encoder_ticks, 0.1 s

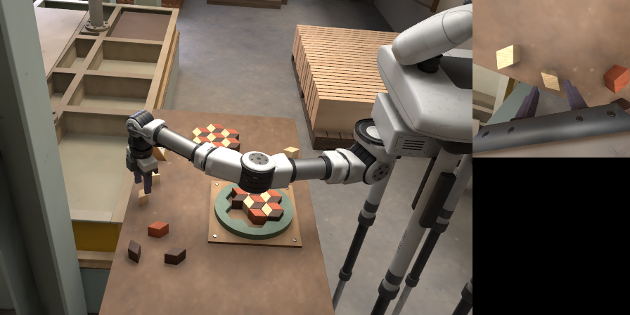R joints -26 95 90 58 87 93 110, 902 -29 71, 0 1 -100, -62 78 0, 50. Torso joints 616. Base. Camera 683 1073 1020, -4 -80 -59, -100 -1 9
1748,3125,3070,2707,3032,3103,3296,50,616,0,0,2048

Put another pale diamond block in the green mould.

1746,3116,3075,2710,3037,3094,3295,50,616,0,0,2048
